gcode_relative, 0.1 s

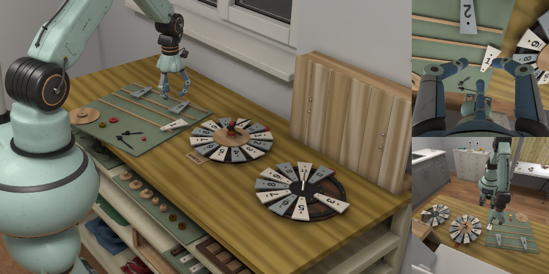R 520 197 128, -1 -1 -100, -15 -99 1, 50, tips 0 -34 146, 28 16 146, -29 17 146. Base. Camera -423 -1251 974, 52 69 -51, 80 -60 0

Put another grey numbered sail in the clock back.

G91 G1 X1.1 Y24.4 Z0.5 A0.0 B-0.1 C-0.7 S49.8
